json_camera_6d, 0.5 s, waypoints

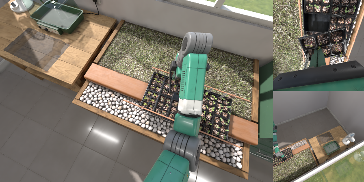R 198 -73 579, 1 36 93, -11 93 -36, 2. Base. Camera 725, 0 -36 -93
{"arm": {"position": [0.198, -0.073, 0.579], "rotation": [0.994, 0.100, -0.045, -0.110, 0.926, -0.362], "gripper": 0.002}, "base": [0.000, 0.000, 0.000]}

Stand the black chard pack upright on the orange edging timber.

{"arm": {"position": [0.023, -0.084, 0.600], "rotation": [0.867, -0.464, 0.184, 0.499, 0.809, -0.312], "gripper": 0.000}, "base": [0.000, 0.000, 0.000]}
